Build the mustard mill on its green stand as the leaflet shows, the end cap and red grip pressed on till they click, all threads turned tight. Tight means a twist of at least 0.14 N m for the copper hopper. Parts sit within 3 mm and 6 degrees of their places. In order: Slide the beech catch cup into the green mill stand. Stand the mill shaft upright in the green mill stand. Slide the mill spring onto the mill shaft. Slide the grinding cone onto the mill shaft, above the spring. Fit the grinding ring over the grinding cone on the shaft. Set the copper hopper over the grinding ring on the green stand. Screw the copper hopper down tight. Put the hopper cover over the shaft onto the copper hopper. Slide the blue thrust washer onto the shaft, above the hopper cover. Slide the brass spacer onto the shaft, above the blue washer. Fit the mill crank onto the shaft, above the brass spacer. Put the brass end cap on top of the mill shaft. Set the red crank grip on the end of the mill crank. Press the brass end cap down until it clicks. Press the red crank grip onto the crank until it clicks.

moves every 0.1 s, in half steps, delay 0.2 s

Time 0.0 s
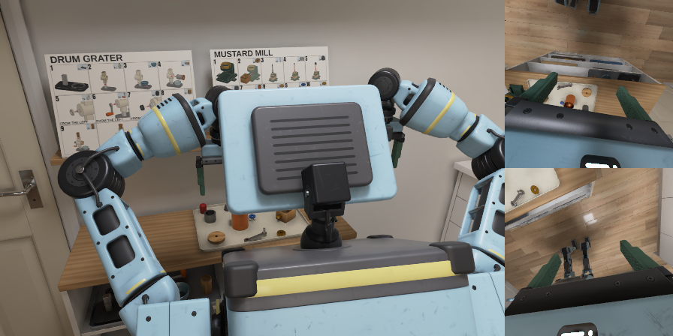C524 R580588445501600500599499513110e639569411 L487594426501600499401501487110e424568392

hold
B501499500
B502496501
B504492502
B507488503
B509485503
B511481504
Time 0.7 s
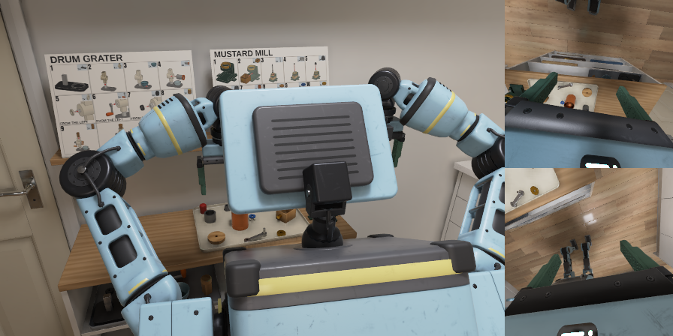C524 R581588446501600500599499514110e640569412 L488594427501600499401501487110e425568392

B512478505
B514475506
B516472506
B517470507
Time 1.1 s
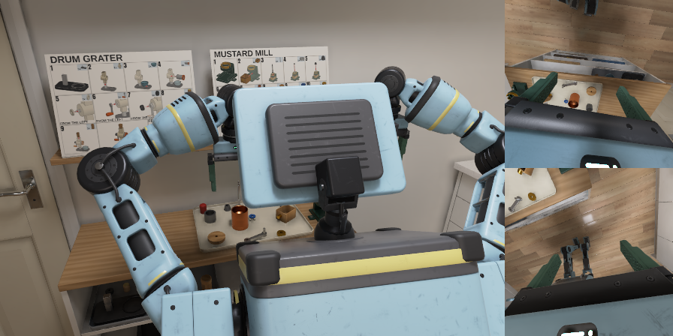C524 R587588453501600500599499515110e647569419 L494594432501600499401501485110e432568397

B518468508
B520466508
B521464508
B521463508
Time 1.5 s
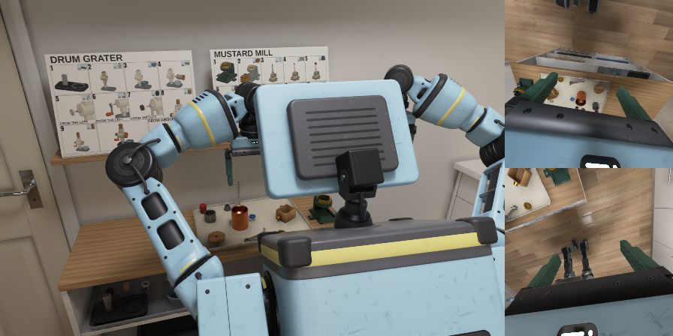C524 R597588463501600500599499517110e657569431 L504594440501600499401501483110e443568403

B521463509
B521463509
B521463509
B521463508
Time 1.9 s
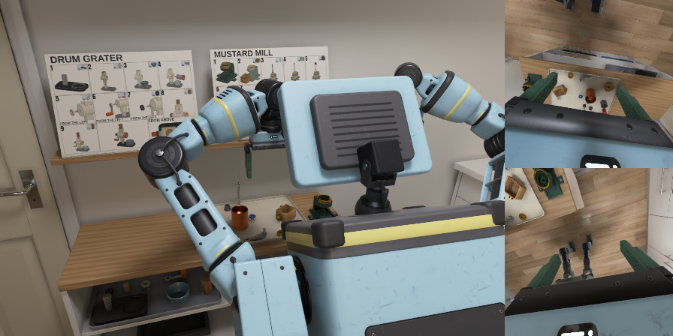C524 R609588476501600500598499520110e669569445 L516594451501600499402501481110e456568413

B521464508
B520465508
B519467508
B518469507
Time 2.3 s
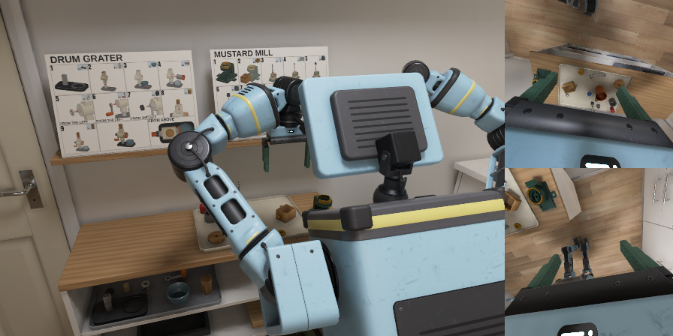C524 R620588489501600500598499522110e681569460 L528594462501600499402501478110e468568422

B516471506
B515474506
B513477506
B511480505
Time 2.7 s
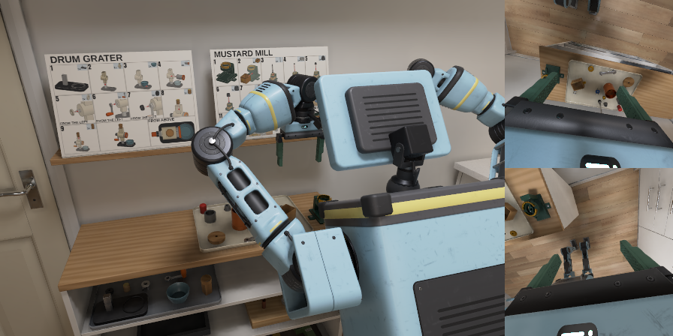C524 R629588501501600500597499524110e691569473 L538594472501600499403501476110e479568430

B509484504
B508488503
B505491502
B503494501
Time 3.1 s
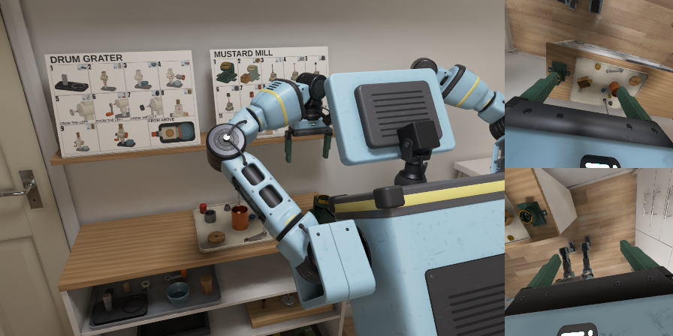C524 R635588509501600500597499526110e697569482 L544594478501600499403501475110e486568435

hold
hold
hold
hold
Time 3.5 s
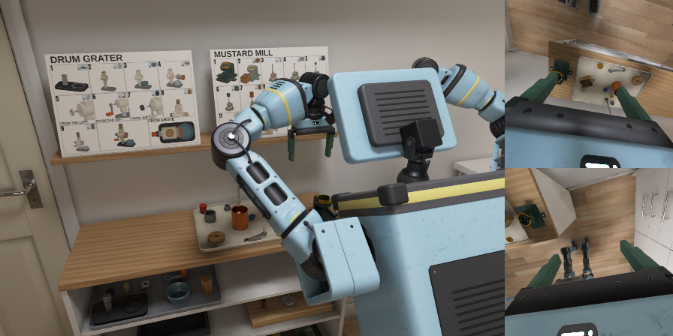C524 R637588511501600500597499526110e699569485 L546594480501600499403501474110e488568437

hold
hold
E512502
E537507
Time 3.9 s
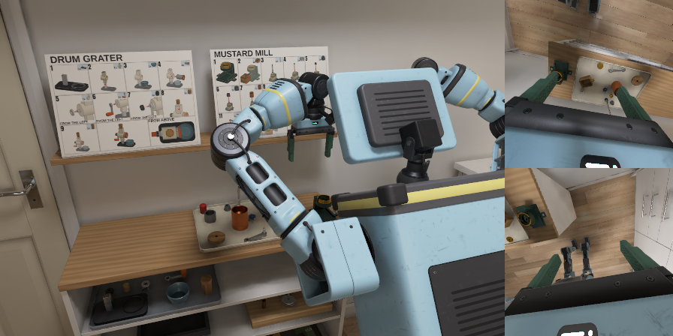C524 R636588511501600500597499526110e699569484 L546594479501600499403501474110e488568437

E563511
E575513
E564511
hold
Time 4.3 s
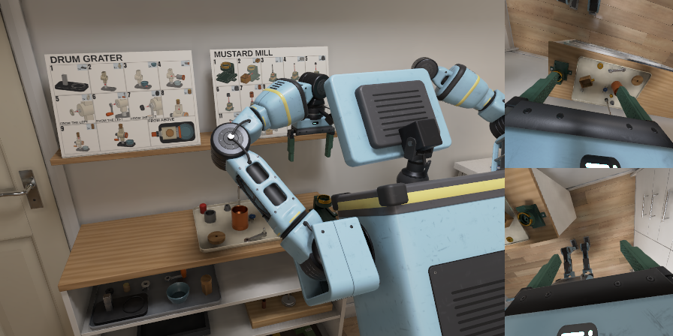C524 R636588511501600500597499526110e699569484 L546594480501600499403501474110e488568437

hold
hold
hold
hold
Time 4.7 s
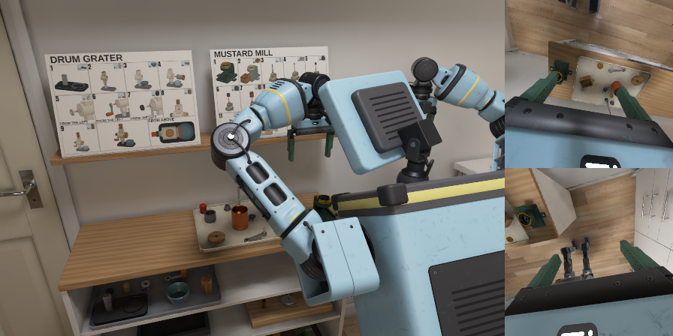C524 R636588511501600500597499526110e699569484 L546594480501600499403501474110e488568437

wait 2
R512508504 L494518508502504501460
R525516507 L487540517504512501460
R537524511 L480566530509526502460
R545530514 L475584539513540503471
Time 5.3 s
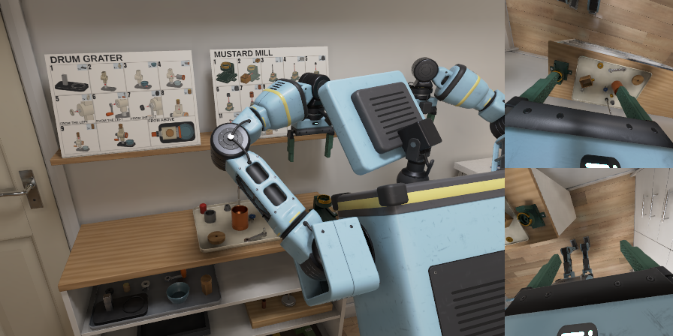C524 R637588511501600500597499526110e700569484 L545595480501600500403501475109e487569437

R550534513 L472594544514548501500e462560501
R553536513 L472596544517554501500e460560492
R552534514 L473596542520556497500
R547530514 L473594542518556496500
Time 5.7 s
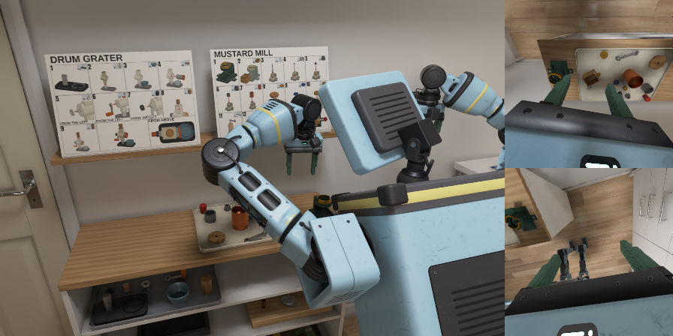C524 R647595514501600500596499526110e708575483 L540613488501600508400501503065e481580439

R540524510 L473594542518556493500
R530520507 L476596542516554492500
R515512504 L477594540514550491500e476562482
L476588537513544493500e482550484
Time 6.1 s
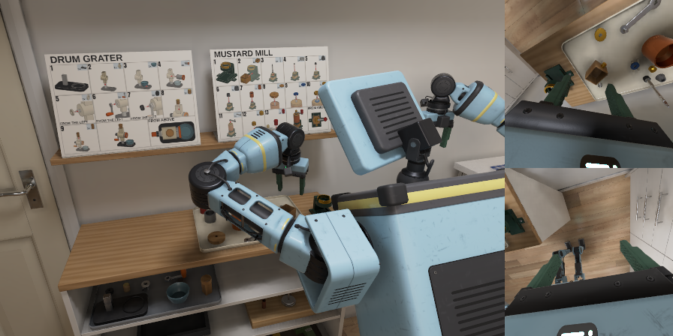C524 R657601516501600500596500526110e715582481 L534634498511597520410501545065e472596436

Re500496497 L480568530509530494500
L487544517505516496500
L493520510
hold
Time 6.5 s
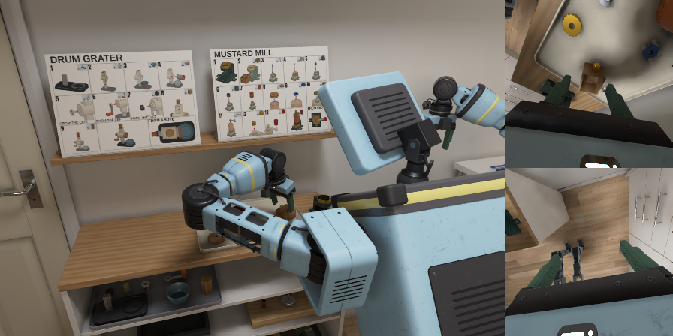C524 R659603517501600500596499526110e717583480 L530653505524594523429500571065e468608433

hold
hold
hold
L503516502498498499500
L504532505498496499500
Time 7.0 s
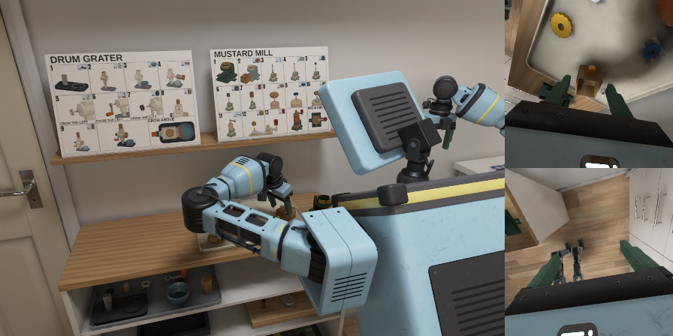C524 R659603517501600500596499526110e717583480 L529655507525594524431500572065e468609433

L502538507
L502534504500498500500
L502520501
hold
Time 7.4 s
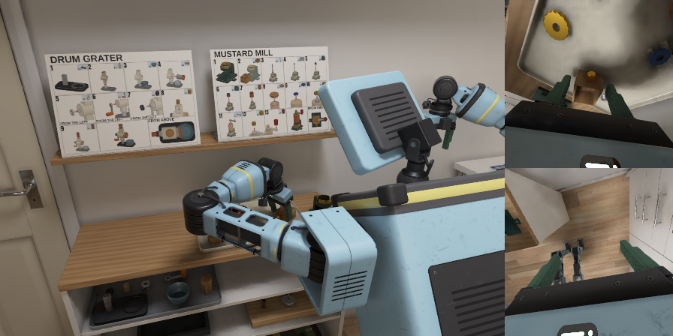C524 R659603517501600500596499526110e717583480 L529662508525594524429501571065e468612434

hold
L500500500500500500460
L500500500500500500460
L500500500500500500460
L500500500500500500460
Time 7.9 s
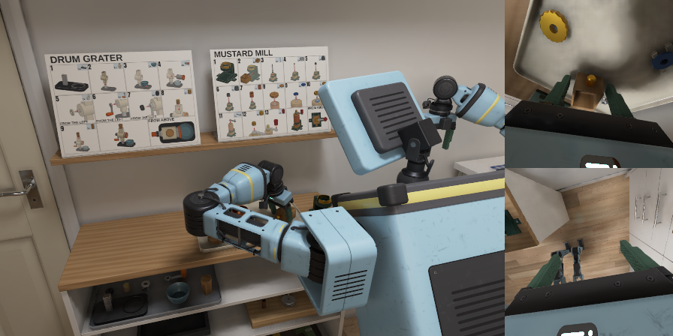C524 R659603517501600500596499526110e717583480 L530664508525594524429501571060e468613434

L500500500500500500490
L500500500500500500490
L500500500500500500490
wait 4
L500488500
L504476498500496500500
L521468489500484500500
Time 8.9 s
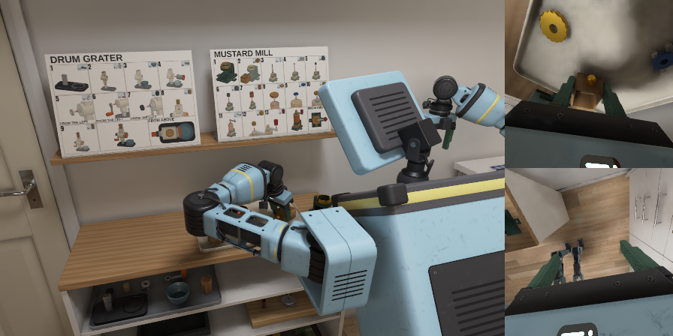C524 R659603517501600500596499526110e717583480 L530663508525594524429501571049e468613434

L540466478499472502500
L559464459496462505500
L571464446494454505500e523460533
L579472440489450504500e539454548
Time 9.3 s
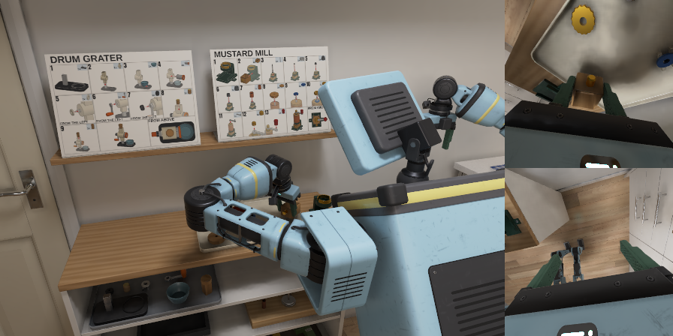C524 R659603517501600500596499526110e717583480 L536656504520594526419501559049e469610435

L585484439484450505500e553460563
L590498445485448503500e568466572
L596508457490444500500e581470575
L595520477503444500500
